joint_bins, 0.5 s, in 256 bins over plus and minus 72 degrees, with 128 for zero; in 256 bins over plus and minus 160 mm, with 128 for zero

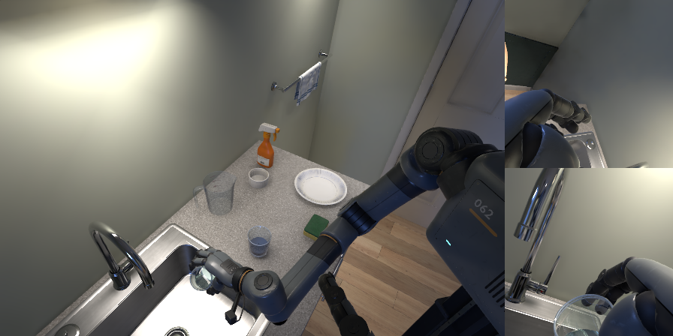R joints 15 17 -35 82 -45 -80 107, 621 -241 161, 46 -26 -85, 43 -78 46, 61, tips 18 7 124, 27 83 125, 6 85 125, -16 81 121. L joints 47 59 -4 120 -111 80 -63, 525 79 619, 33 -88 -35, -82 -45 36, 96, tips 17 13 122, 29 -106 124, 6 -107 125, -18 -107 121. Torso joints 910. Camera 583 168 910, -16 -73 -66, -98 19 3

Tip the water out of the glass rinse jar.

143 124 117 103 121 123 113 121 128 128 128 128 128 128 128 128 128 128 128 128 128 128 128 128 128 128 128 255 128 128 128 128 128 128 128 128 128 128 128 128 128
